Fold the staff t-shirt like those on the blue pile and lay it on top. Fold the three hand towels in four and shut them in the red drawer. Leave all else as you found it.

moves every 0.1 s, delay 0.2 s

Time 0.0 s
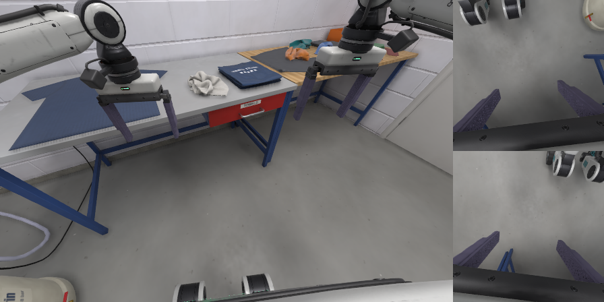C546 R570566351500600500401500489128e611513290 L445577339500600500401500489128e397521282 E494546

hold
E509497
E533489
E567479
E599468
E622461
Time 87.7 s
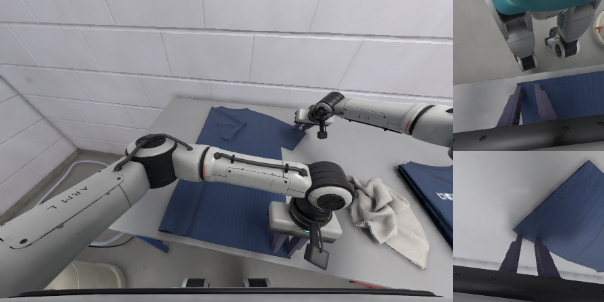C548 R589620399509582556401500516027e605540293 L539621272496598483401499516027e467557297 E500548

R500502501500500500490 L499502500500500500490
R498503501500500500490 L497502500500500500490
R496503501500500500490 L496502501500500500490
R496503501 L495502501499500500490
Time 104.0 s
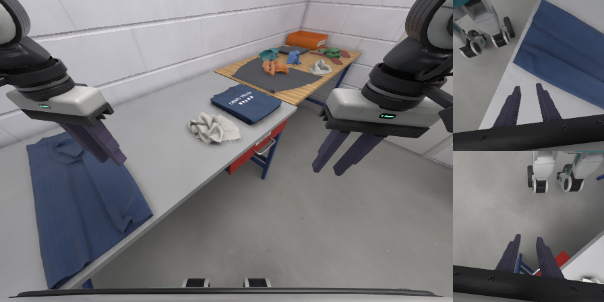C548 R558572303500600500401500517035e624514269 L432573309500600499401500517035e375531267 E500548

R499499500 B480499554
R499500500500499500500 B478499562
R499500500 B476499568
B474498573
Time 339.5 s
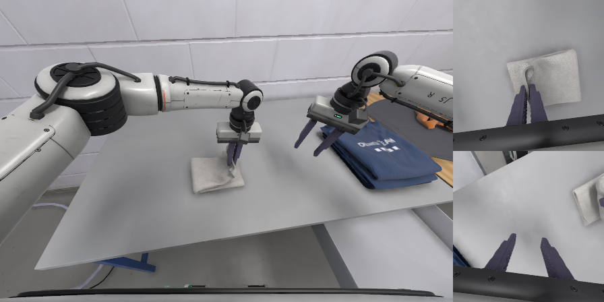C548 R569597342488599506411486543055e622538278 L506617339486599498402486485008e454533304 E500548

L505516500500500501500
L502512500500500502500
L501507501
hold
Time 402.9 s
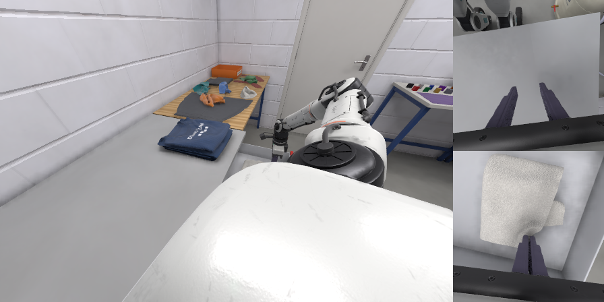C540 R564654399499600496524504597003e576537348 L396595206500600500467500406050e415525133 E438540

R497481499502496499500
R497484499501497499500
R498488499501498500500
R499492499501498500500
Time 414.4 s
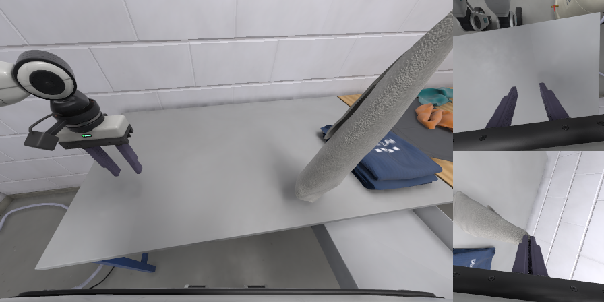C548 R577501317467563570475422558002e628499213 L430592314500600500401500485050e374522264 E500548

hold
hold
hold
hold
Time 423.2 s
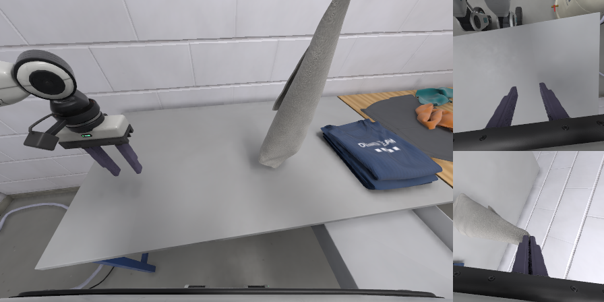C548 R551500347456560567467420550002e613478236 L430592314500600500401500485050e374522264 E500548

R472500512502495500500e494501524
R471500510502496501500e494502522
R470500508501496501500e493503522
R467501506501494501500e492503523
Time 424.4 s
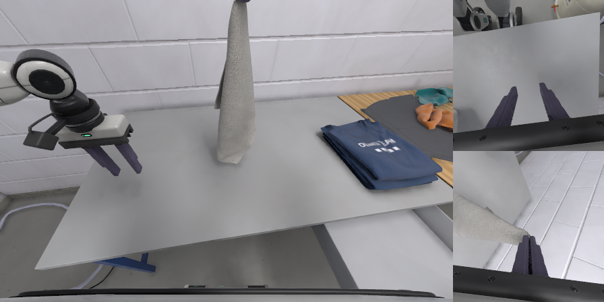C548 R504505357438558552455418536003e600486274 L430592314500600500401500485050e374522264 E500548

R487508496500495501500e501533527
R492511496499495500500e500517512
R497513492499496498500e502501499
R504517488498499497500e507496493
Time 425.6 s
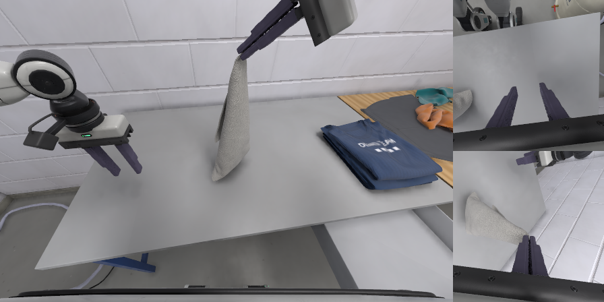C548 R510527344439566544446425538003e613500275 L430592314500600500401500485050e374522264 E500548

R524518482497501496500
R523515482498501497500
R523514482498501498500
R524514481498501498500
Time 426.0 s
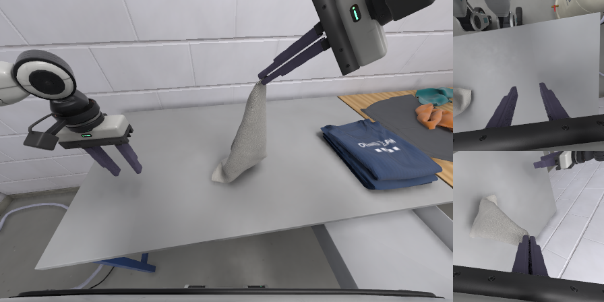C548 R523536335444571542443430542002e623504264 L430592314500600500401500485050e374522264 E500548

R524513481498501498500
R524513481498501498500
R525512480498501497500
R525510480498502497500
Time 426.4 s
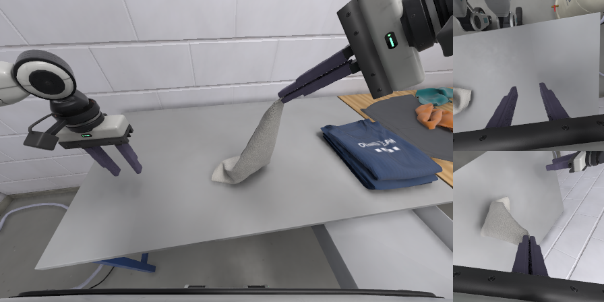C548 R534542327446573542442432544002e631511255 L430592314500600500401500485050e374522264 E500548

R523509482
R520507485498501499500
R515505488
R511504491499500498500
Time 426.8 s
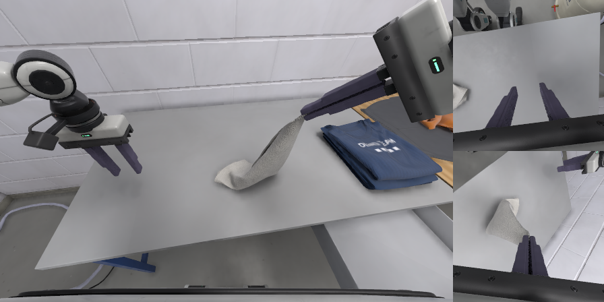C548 R543546319449575542441434547002e635517248 L430592314500600500401500485050e374522264 E500548

R506502495
hold
hold
hold
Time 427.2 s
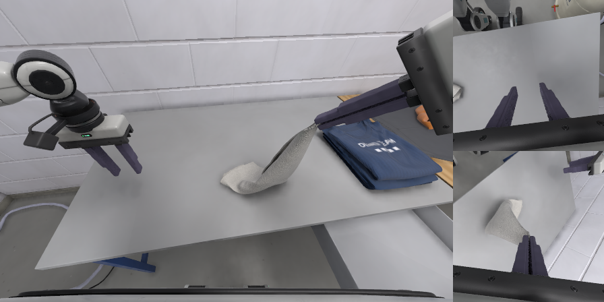C548 R548548315450576541440436548002e637521243 L430592314500600500401500485050e374522264 E500548

hold
hold
hold
hold
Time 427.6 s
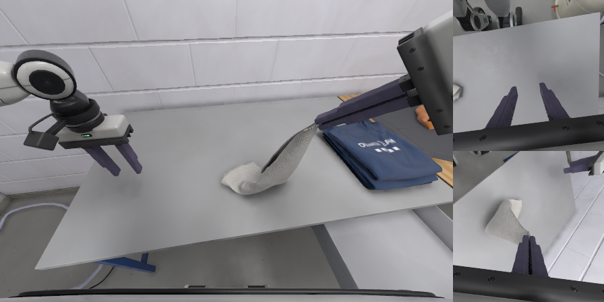C548 R548548315451577541440436548002e637521243 L430592314500600500401500485050e374522264 E500548

hold
hold
hold
hold
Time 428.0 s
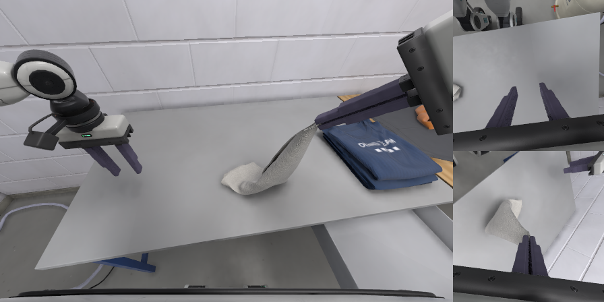C548 R548548315450577541440436548002e637521243 L430592314500600500401500485050e374522264 E500548

hold
hold
hold
hold
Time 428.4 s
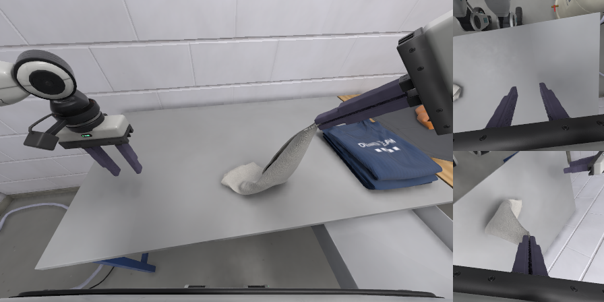C548 R548548315450577541440436548002e637521243 L430592314500600500401500485050e374522264 E500548

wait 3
R501501500
R503504499500498502500
R505509498501496503500
R508513498502493505500
R510517497503491506500
R511520496503489507500
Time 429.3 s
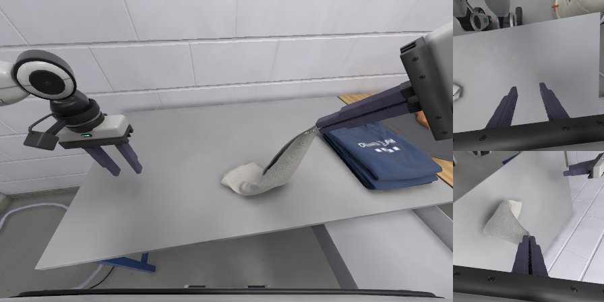C548 R550551315446574540440433544002e638524241 L430592314500600500401500485050e374522264 E500548

R511520496504487507500
R510518496504486508500
R508516496504486508500
R505513497504487508500
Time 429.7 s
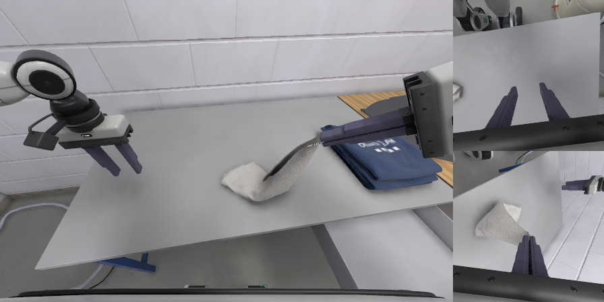C548 R554559313432565532442424530002e640536232 L430592314500600500401500485050e374522264 E500548

R503509497504488508500
R502505498503491505500
hold
R500502501498503496500
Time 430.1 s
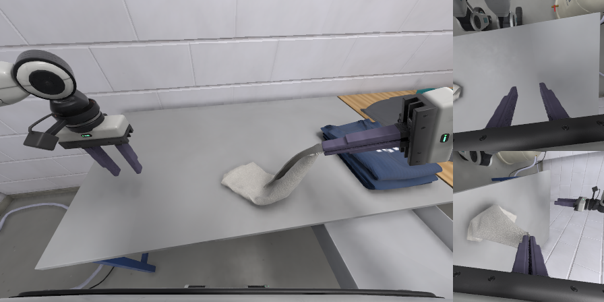C548 R557564312418554521448416514002e640539229 L430592314500600500401500485050e374522264 E500548

R500502502496509492500
R499501503495512490500
R498501503495512490500
R496500503495512490500
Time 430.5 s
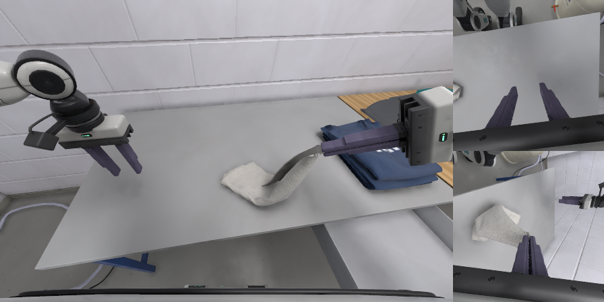C548 R557565313425561525443421522002e640539230 L430592314500600500401500485050e374522264 E500548

R495499503494512491500
R493497503494512491500
R492496504495512490500
R490494504495512490500
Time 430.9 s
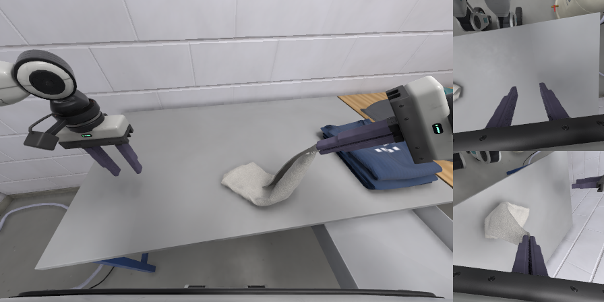C548 R555565314440574531438432539002e640535234 L430592314500600500401500485050e374522264 E500548

R489493504494512490500
R489492504495511492500
R490491503496509493500
R492492502497507495500
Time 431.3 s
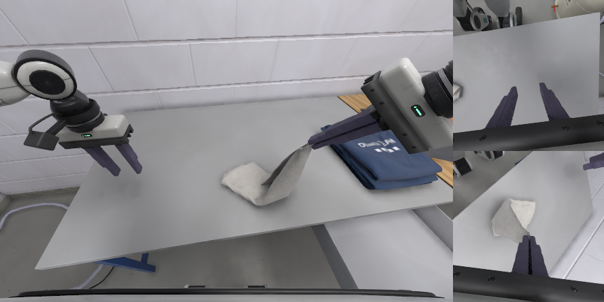C548 R550562316458584534437446556002e637521245 L430592314500600500401500485050e374522264 E500548

R493495501498505497500
hold
hold
R500499500500500500500
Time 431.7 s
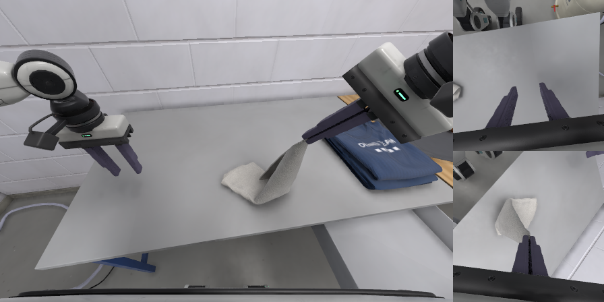C548 R547559316468588535439453563002e632510252 L430592314500600500401500485050e374522264 E500548

hold
hold
hold
hold
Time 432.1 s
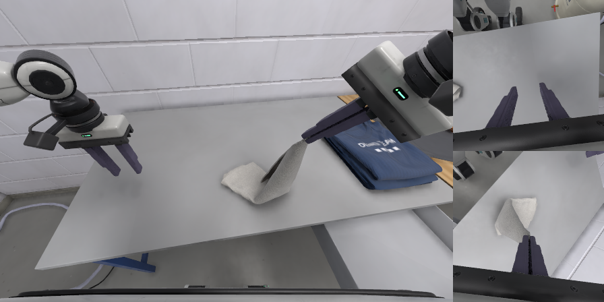C548 R547559316468588535439453563002e631510252 L430592314500600500401500485050e374522264 E500548

hold
hold
hold
R501500500
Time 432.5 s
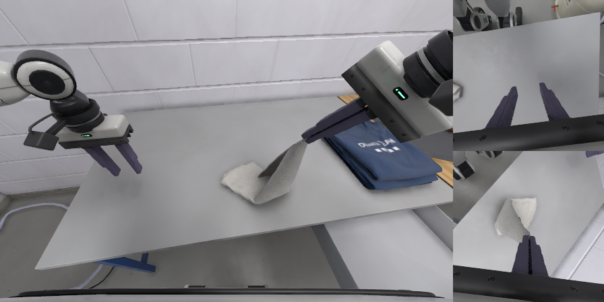C548 R547559316468588535439452563002e631510252 L430592314500600500401500485050e374522264 E500548

R502501500500498501500
R503502499502496503500
R505503498503494506500
R506503497504492507500
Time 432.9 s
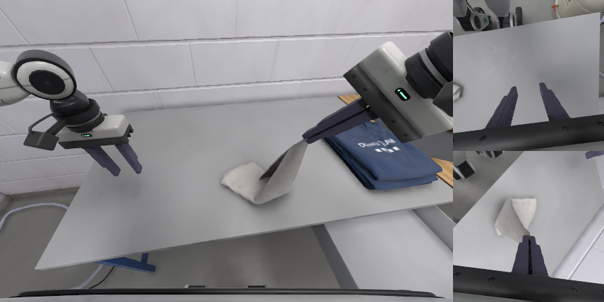C548 R548560316465587535438450561002e633512251 L430592314500600500401500485050e374522264 E500548

R507503497505490509500
R508504496505489510500
R509504496506488510500
R509504496506488510500
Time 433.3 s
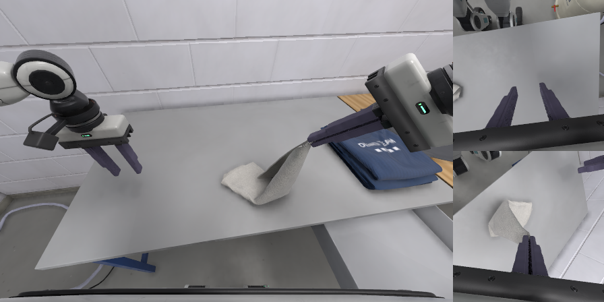C548 R550561315451580535438440550002e637522244 L430592314500600500401500485050e374522264 E500548

R508503496506488510500
R509503496506488510500
R509503495506488510500
R509503495506488509500
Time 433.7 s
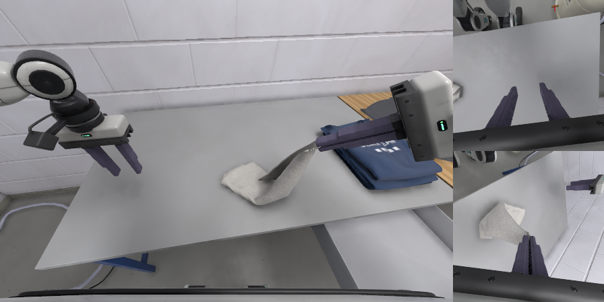C548 R554562313433568531441427533002e640535233 L430592314500600500401500485050e374522264 E500548

R508503496505490508500
R507503497505491507500
R505502498504493506500
R504501498502495504500
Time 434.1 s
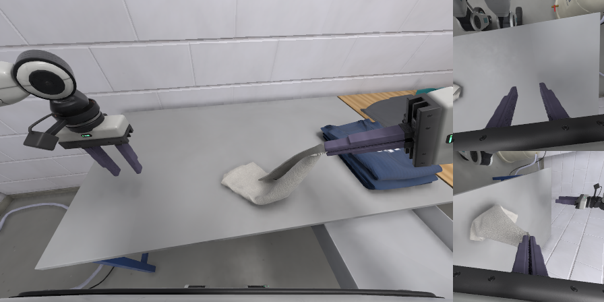C548 R558564311419554523448416515002e640542227 L430592314500600500401500485050e374522264 E500548

R502500499501498502500
hold
hold
R500500500
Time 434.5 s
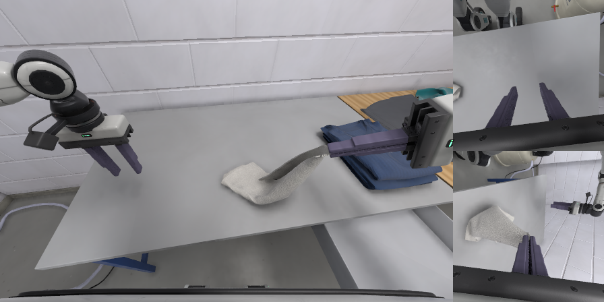C548 R559564311416550520451413512002e639542227 L430592314500600500401500485050e374522264 E500548

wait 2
Re499505502
Re499509502
Re499510501
Re499510501
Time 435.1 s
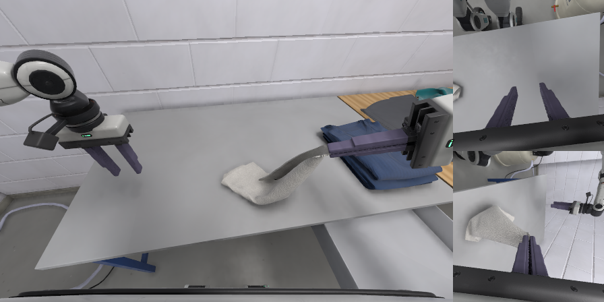C548 R559564311416550520451414512002e639544227 L430592314500600500401500485050e374522264 E500548

R500500499e498513502
Re497516503
Re497515504
Re497515504
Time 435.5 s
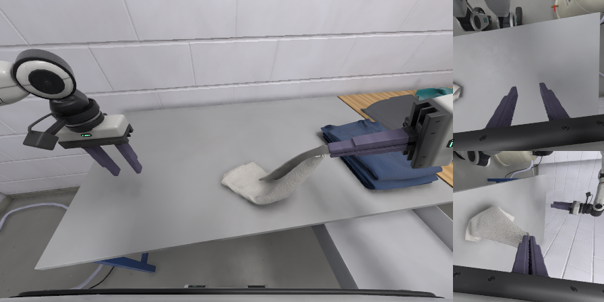C548 R559564311416550520451414512002e639548228 L430592314500600500401500485050e374522264 E500548

Re496518505
R500500500e495518506
hold
hold
